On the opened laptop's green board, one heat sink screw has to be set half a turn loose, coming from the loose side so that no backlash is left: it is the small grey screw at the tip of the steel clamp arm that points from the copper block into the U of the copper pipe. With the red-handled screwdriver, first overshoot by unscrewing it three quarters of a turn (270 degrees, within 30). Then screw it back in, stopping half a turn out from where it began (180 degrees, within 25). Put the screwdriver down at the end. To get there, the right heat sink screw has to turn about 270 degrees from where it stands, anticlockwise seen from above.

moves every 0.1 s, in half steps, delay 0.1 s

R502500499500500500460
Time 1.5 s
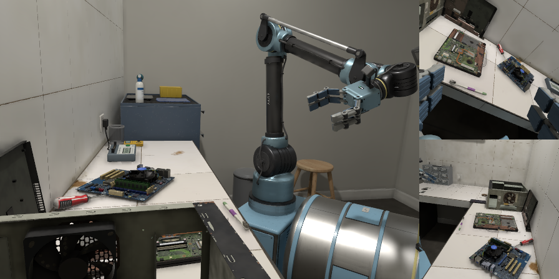C513 R578534480409540490477473593120

R491502501493504497460
R475508501483512491460
R446516504466526483460
R420526506450538474479
R399532511438550470500
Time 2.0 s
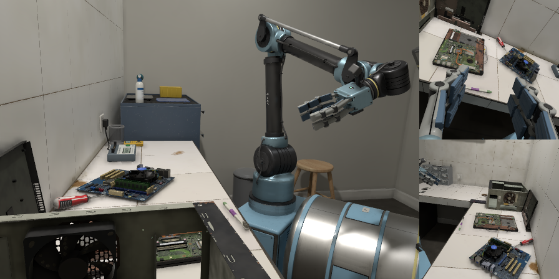C513 R570536481411546494488490599064

R392532513432558468500
R391530512430562469500
R393530512431564471500
R397528510433566473500
R397526510434568474500
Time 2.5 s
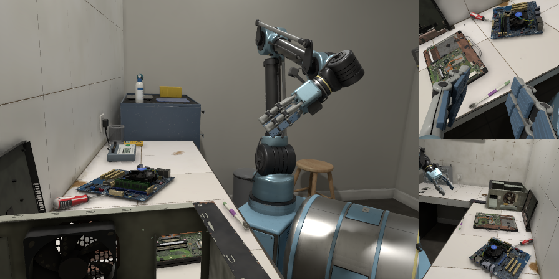C513 R543545484426567503542543580062

R398522509435572476500
R399520511437574477500
R403520509440574478500
R403520509442576481500
R405518508442578481500
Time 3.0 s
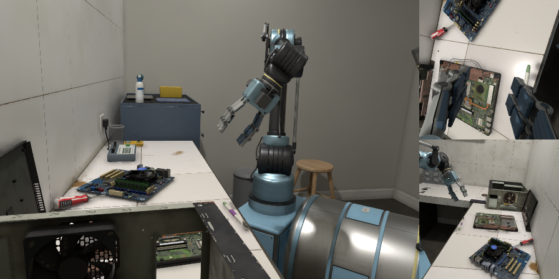C513 R517551488445584503583555508062

R405518508445580482500
R406516507447580481500
R406518507447582481500
R407516509449582481500
R406516507451584480500
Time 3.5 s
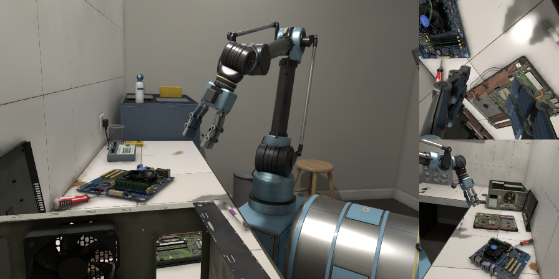C513 R492556490460592494567524430062

R408518506451584480500
R409520508451584480500
R412520508453584479500
R411520507453584479500
R410524505453584479500
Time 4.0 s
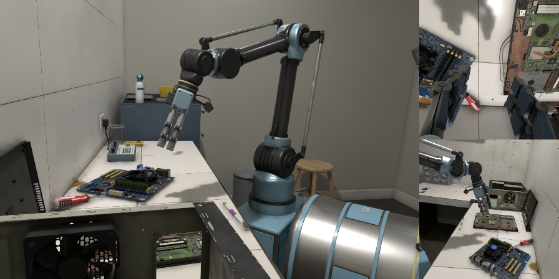C513 R469561493469593480500479402062

R411526507453584477500
R411528507453582477500
R411528507453582477500
R413532506452582475500
R414536507452582475500
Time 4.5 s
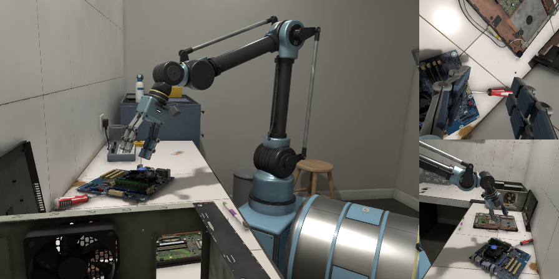C513 R446569495467588465432452445062

R414540507451580476500
R414542507450580474500
R413546506447580473500
R413548506447578473500
R415548506448576475500
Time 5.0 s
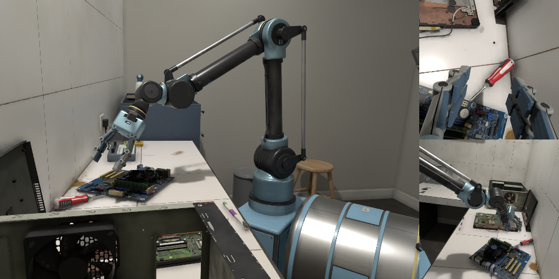C513 R423580497457577453410465526062

R420548506449572477500
R434542507456558482500
R454530504468542486500
R475514501482524492500
R492504498
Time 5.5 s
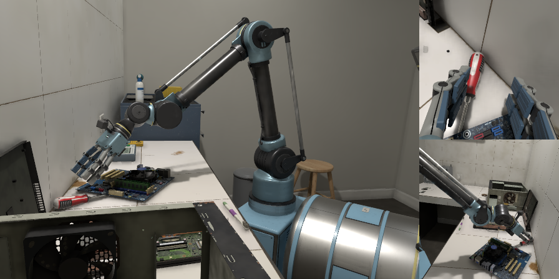C513 R406590499445567451433499574062

hold
hold
hold
hold
hold
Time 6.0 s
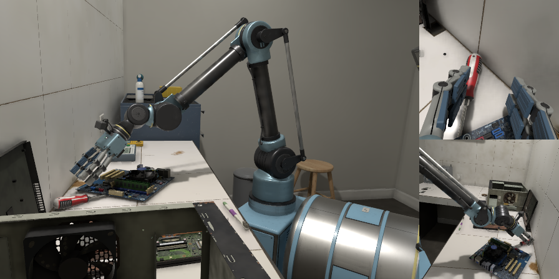C513 R405591499444567451434500575062

R502496496
hold
R503498498
hold
hold
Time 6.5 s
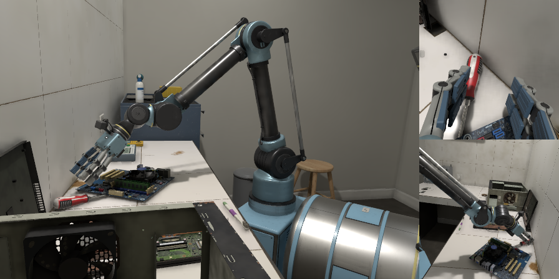C513 R405590499444567451434500575062

R504508479500498500490
R505520457500494500500
R502536445502492499500
R501544451502492499500
R497542467500494500500
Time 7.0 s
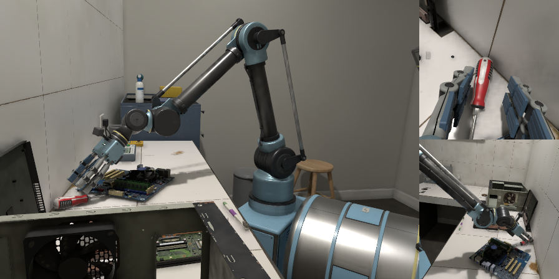C513 R405596491446567449431500573052

R497532483
R499516494
hold
hold
R502498499
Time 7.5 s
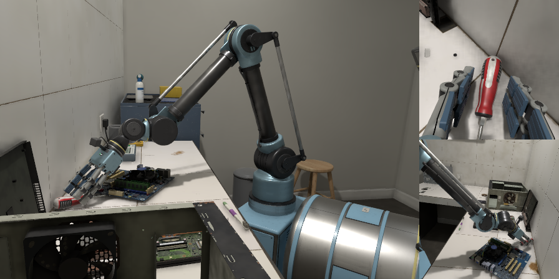C513 R405602488447567448430500571052

R502502499
R502506499
R502508499
R502510499
R502510499
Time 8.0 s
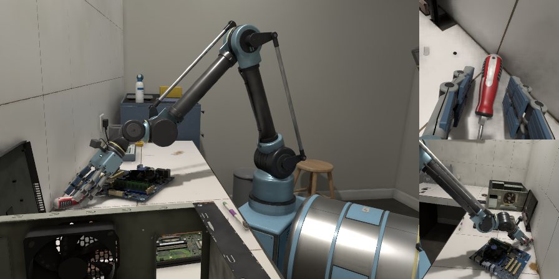C513 R405603488447567448430500571052

R502510499
R502498499
hold
hold
hold
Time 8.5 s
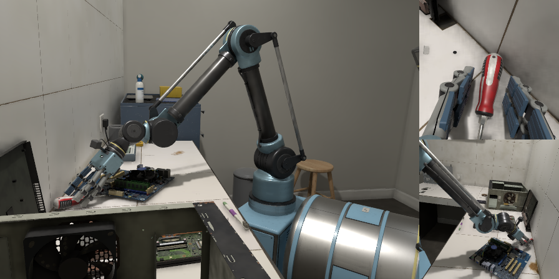C513 R405603488447567448430500571052

hold
hold
hold
R502496499
hold
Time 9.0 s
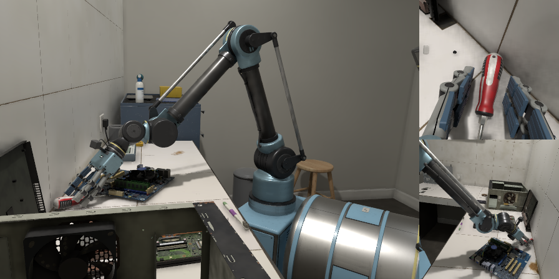C513 R405603488447567448430500571052

hold
hold
R502498499500500500460
R502498499500500500460
R502498499500500500460
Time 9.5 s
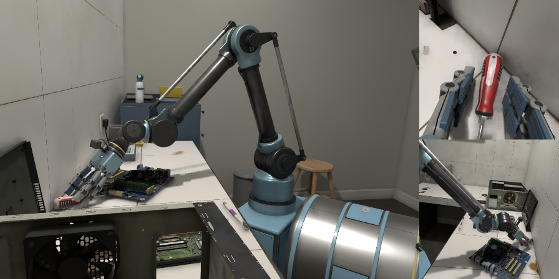C513 R405603488447567448430500571045

R501498497501500502465
hold
R502498499500500500500
hold
hold
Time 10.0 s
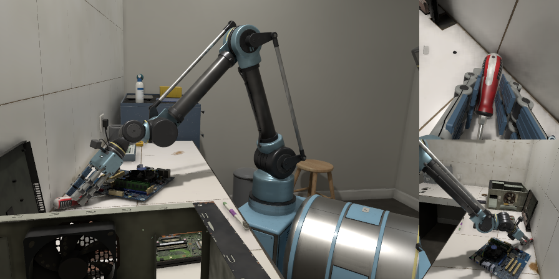C513 R405603488447567448430500571028

R504498488
R507498477
R512496462
R515496451
R517496446
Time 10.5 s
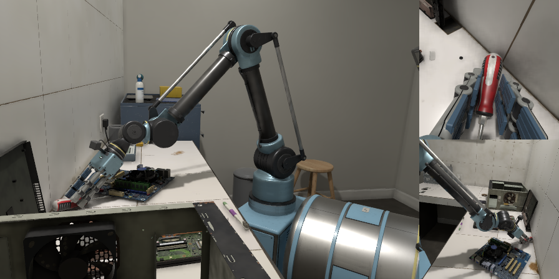C513 R406603483447567448430500571028

R517492446
R514476452
R513458464500498500500
R522440482500494500500
R535432505500490500500
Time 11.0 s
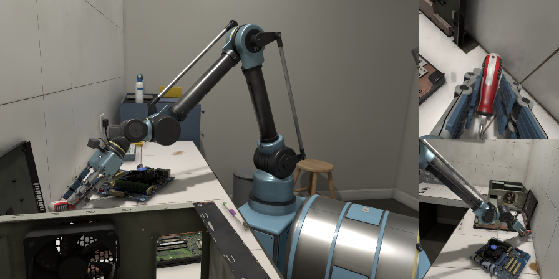C513 R409597471448568448429500571028

R563448528502486499500
R589474545503484498500
R609490554502482499500
R614496555501480497500
R615498557501480497500
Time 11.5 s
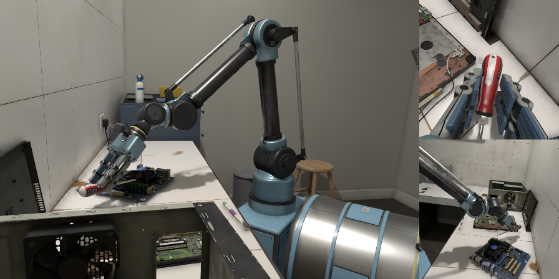C513 R429589481456569443421500561028

R615498557502480499500
R615498557502478499500
R615500557499478498500
R615498557497478499500
R615500557498478501500
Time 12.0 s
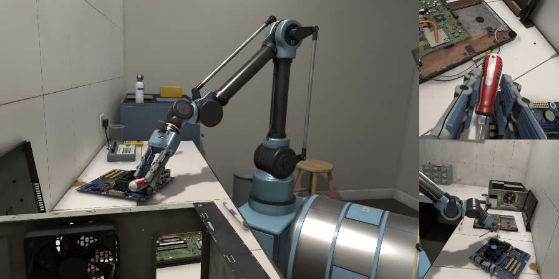C513 R458589495467569435411501546028

R611510553497480502500
R599524548497482502500
R575544537
R549560524500494500500
R525554511
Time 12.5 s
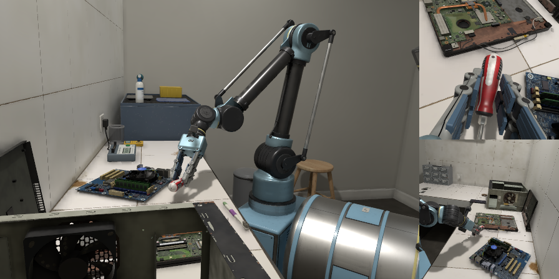C513 R482595507475567430406500533028

R511534503
R503514498
R502504499
hold
hold
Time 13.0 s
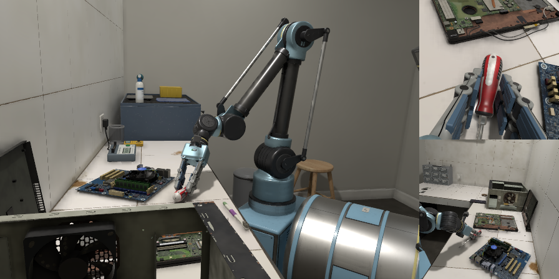C513 R484602508476567430405500532028

hold
R501502497
R501508497
R501510497
R502510499
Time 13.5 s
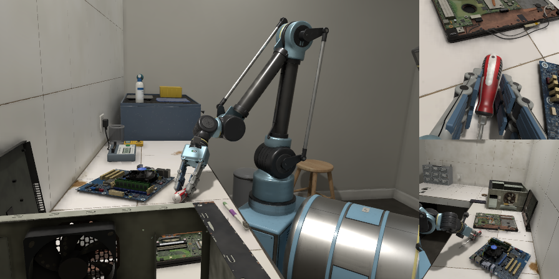C513 R484603508476567430405500532028

R502498499
hold
hold
hold
hold
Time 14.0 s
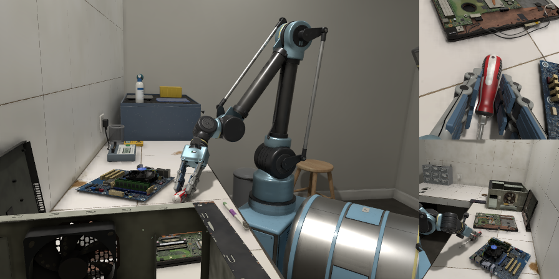C513 R484604508476567430405500532028

hold
R503498498500500500526
hold
hold
hold
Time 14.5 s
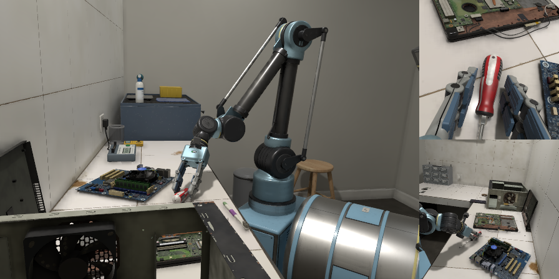C513 R484604508476567430405500532052

hold
hold
R500496493509498495500
R499492487521494488500
R497494479534490480500
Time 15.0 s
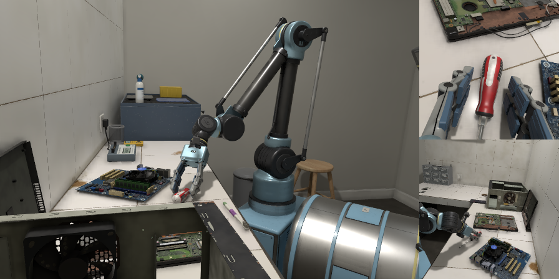C513 R484603507479570432405501531054

R495496475546488475500
R492500470555490474500
R493504469560494476500
R492508470561500482500
R493508472560504487500
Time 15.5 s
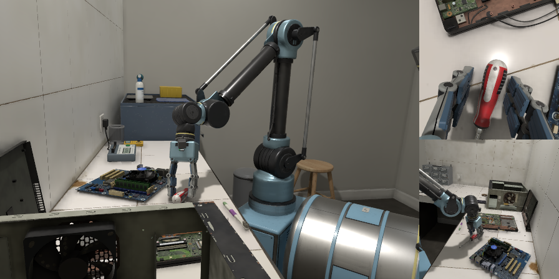C513 R482603501500595468404509527054

R494506478547504493500
R494504482533504497500
R499502491518502499500
hold
hold
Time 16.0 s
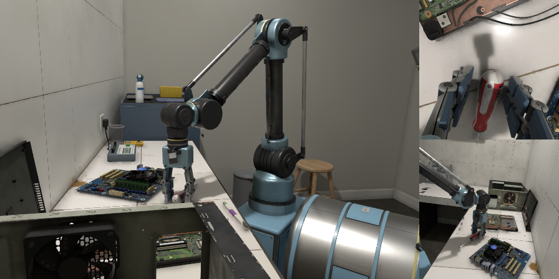C513 R480605497504600499405504532054

hold
hold
R502500499
R500504500
R500506500
